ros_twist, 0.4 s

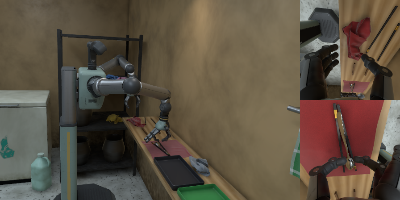R 460 -437 50, -7 0 -100, -100 -3 7, 14, tips 0 -17 129, 23 102 129, 0 15 131, -23 98 133. L 395 113 144, 1 -12 -99, 100 2 0, 59, tips 0 39 145, 23 -38 146, 0 -38 147, -23 -37 147. Base. Camera -90 -1903 691, 29 93 -23, 96 -29 6

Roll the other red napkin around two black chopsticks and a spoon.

right_twist: {linear: {x: -0.059, y: -0.111, z: 0.105}, angular: {x: -0.01, y: -0.17, z: 0.00}}
right_gripper: {position: 0.015}
right_thumb: {thumb_x: 0.000, thumb_y: 0.000, thumb_z: 0.000}
right_index: {index_x: 0.000, index_y: 0.000, index_z: 0.000}
right_middle: {middle_x: 0.000, middle_y: 0.000, middle_z: 0.000}
right_ring: {ring_x: 0.000, ring_y: -0.003, ring_z: 0.002}
left_twist: {linear: {x: -0.003, y: 0.126, z: -0.018}, angular: {x: 0.24, y: 0.00, z: 0.00}}
left_gripper: {position: 0.060}
left_thumb: {thumb_x: 0.000, thumb_y: 0.000, thumb_z: 0.000}
left_index: {index_x: 0.000, index_y: 0.000, index_z: 0.000}
left_middle: {middle_x: 0.000, middle_y: 0.000, middle_z: 0.000}
left_ring: {ring_x: 0.000, ring_y: 0.000, ring_z: 0.000}
cmd_vel: {linear: {x: 0.000, y: 0.000}, angular: {z: 0.000}}
